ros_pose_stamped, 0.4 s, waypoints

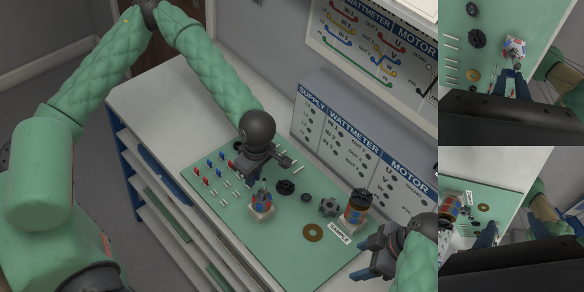R 619 -424 211, -27 37 -89, -81 -59 0, 68. L 572 -75 143, 0 0 -100, -97 -23 0, 18. Camera 94 -678 1246, 33 53 -78, 85 -53 0
right_pose: {position: {x: 0.6185, y: -0.4240, z: 0.2108}, orientation: {x: -0.866, y: 0.442, z: 0.209, w: 0.105}}
right_gripper: {position: 0.0682}
left_pose: {position: {x: 0.5717, y: -0.0750, z: 0.1429}, orientation: {x: 0.785, y: -0.619, z: -0.001, w: 0.001}}
left_gripper: {position: 0.0183}

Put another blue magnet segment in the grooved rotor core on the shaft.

right_pose: {position: {x: 0.6181, y: -0.4236, z: 0.2108}, orientation: {x: -0.866, y: 0.442, z: 0.209, w: 0.106}}
left_pose: {position: {x: 0.5788, y: -0.0880, z: 0.1318}, orientation: {x: 0.746, y: -0.666, z: 0.002, w: 0.000}}
left_gripper: {position: 0.0163}
